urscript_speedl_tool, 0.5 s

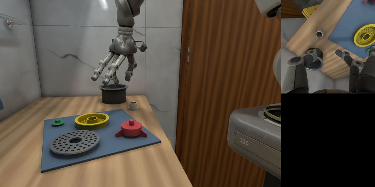R -78 111 758, -10 99 12, -59 4 -81, 48, tips 0 -37 176, 30 124 157, 0 34 178, -30 124 157. Base. Camera 262, 0 23 97, 100 0 0

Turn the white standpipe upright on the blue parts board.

speedl(in_tool([0.025, -0.049, 0.038, 0.17, -0.26, 0.55]), a=5)
rq_move(172)
set_thumb([0.000, 0.000, 0.000])
set_index([0.000, 0.000, 0.000])
set_middle([0.000, 0.000, 0.000])
set_ring([0.000, 0.000, 0.000])
set_base([0.000, 0.000, 0.000])
